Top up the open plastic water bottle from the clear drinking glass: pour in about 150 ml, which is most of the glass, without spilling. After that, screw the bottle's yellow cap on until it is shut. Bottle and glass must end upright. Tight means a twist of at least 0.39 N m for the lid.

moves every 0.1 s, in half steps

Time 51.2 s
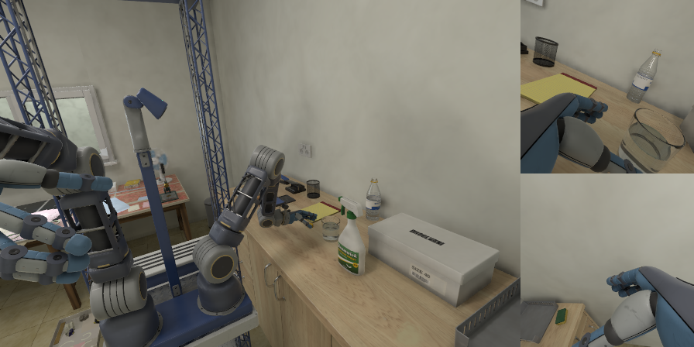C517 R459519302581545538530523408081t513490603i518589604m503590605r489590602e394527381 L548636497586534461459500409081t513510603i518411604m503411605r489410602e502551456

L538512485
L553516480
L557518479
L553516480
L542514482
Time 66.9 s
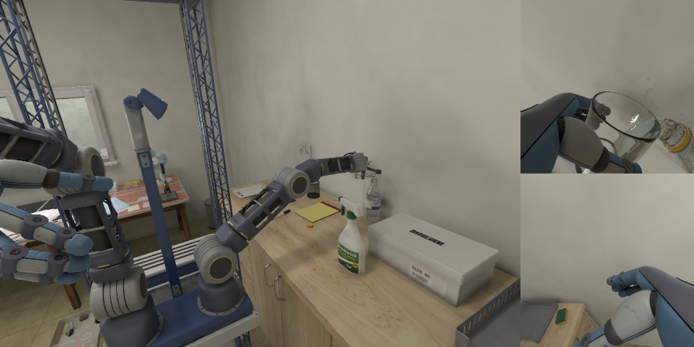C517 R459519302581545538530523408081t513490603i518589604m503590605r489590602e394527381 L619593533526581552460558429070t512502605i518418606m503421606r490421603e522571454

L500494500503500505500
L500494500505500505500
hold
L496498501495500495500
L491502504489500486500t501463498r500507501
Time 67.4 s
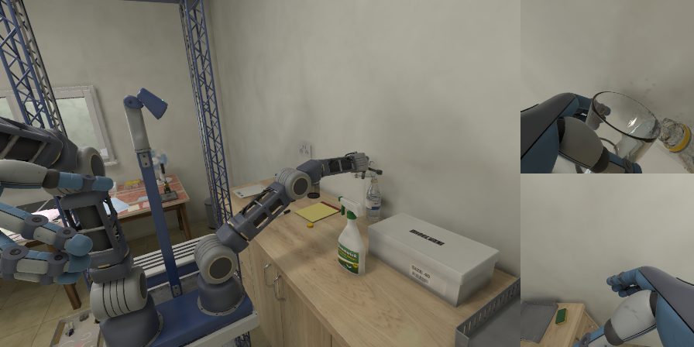C517 R459519302581545538530523408081t513490603i518589604m503590605r489590602e394527381 L619593533525581553459558430070t512502605i518418606m503421606r490421603e522572454

L488504508482500478500
L490506508477500473500
L490508508477500471500
L491508506477500471500r500505500
L488506508475500473500e476482518
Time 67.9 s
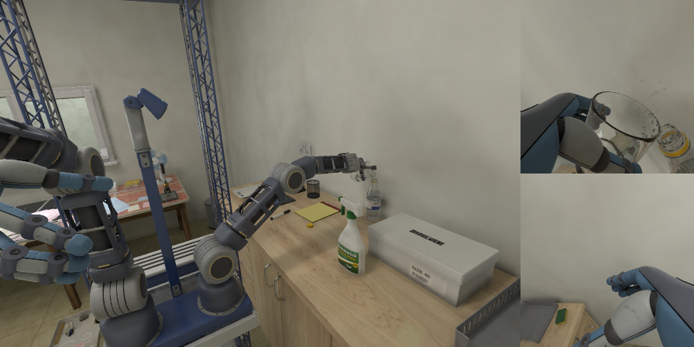C517 R459519302581545538530523408081t513490603i518589604m503590605r489590602e394527381 L618596534545581536473551418070t512502605i518418606m503421606r490421603e517567456

L486502511475500473500e476484520
L486500509477500471500e479484512
L488502508479500473500e484488509
L491498506485500485500
L495498503495500495500
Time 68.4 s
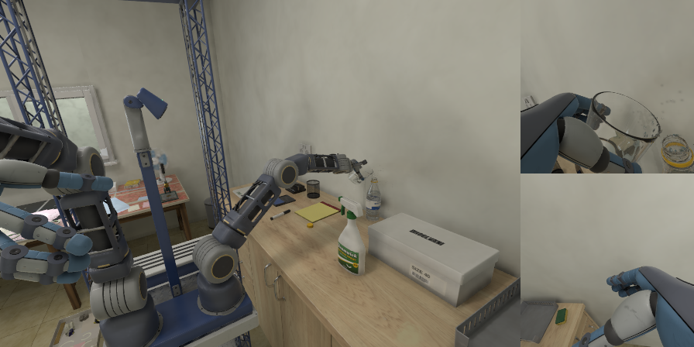C517 R459519302581545538530523408081t513490603i518589604m503590605r489590602e394527381 L616597536563575520484538409070t512502605i518418606m503421606r489421603e512563460

hold
hold
hold
hold
hold
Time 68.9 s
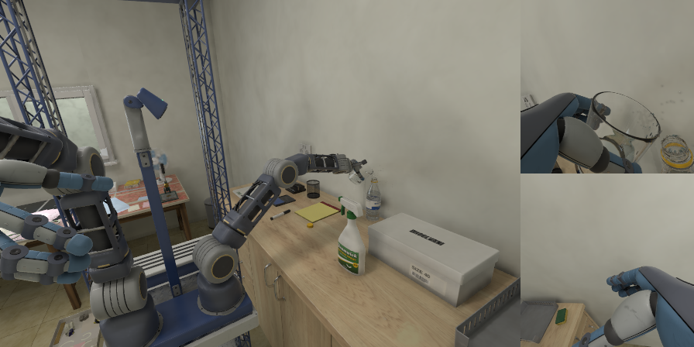C517 R459519302581545538530523408081t513490603i518589604m503590605r489590602e394527381 L616597536564574520484539409070t512502605i518418606m503421606r489421603e512563460

hold
Lt502463498i499515501m500512499r500506500
L496496499
L490498498498502498500
L482500497496504497500
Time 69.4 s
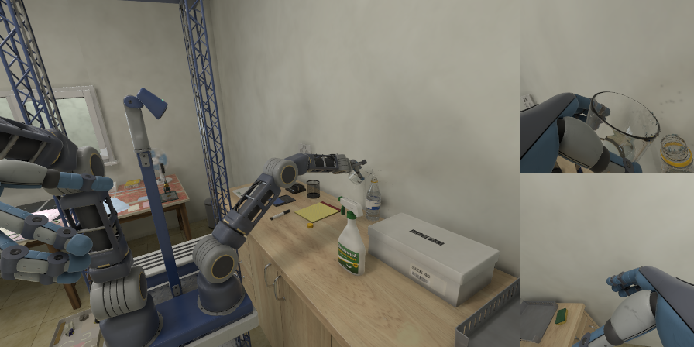C517 R459519302581545538530523408081t513490603i518589604m503590605r489590602e394527381 L615597536564574519483538409069t513502605i517419606m503421606r489421603e512563459

L469504490493504495500
L459508480489506492500
L454516473487508491500
L453520470486508489500e511474433
L452520466484508489500e510480437
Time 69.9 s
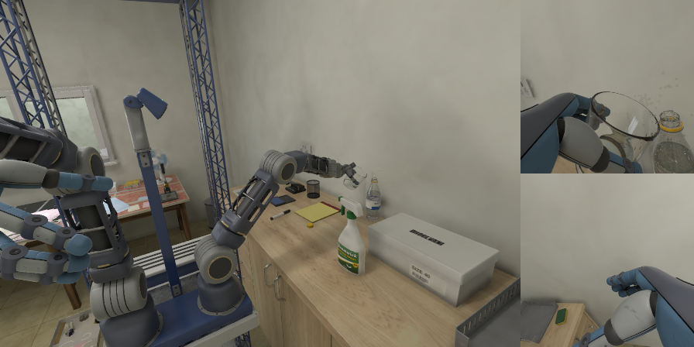C517 R459519302581545538530523407081t513490603i518589604m503590605r489590602e394527381 L605601529571570508480530407069t513502605i517419606m503421606r489421603e511554447

L445524461484510487500e500476449
L438534451483512484500
L439538445481512484500
L444542442479514484500t500463498i501514502r500507501
L446544441479514484500
